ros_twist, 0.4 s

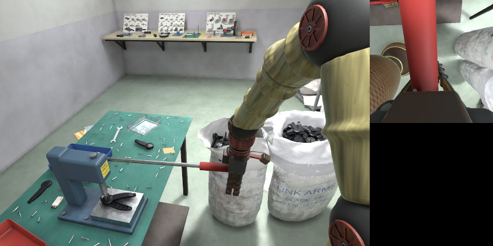R 319 -330 897, 7 -6 -100, 33 -94 8, 17. Base. Camera 124 233 1532, 48 -70 -53, -84 -55 -4

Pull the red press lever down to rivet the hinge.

twist: {linear: {x: 0.010, y: -0.012, z: 0.000}, angular: {x: -0.03, y: -0.03, z: 0.00}}
gripper: {position: 0.017}
cmd_vel: {linear: {x: 0.000, y: 0.000}, angular: {z: 0.000}}
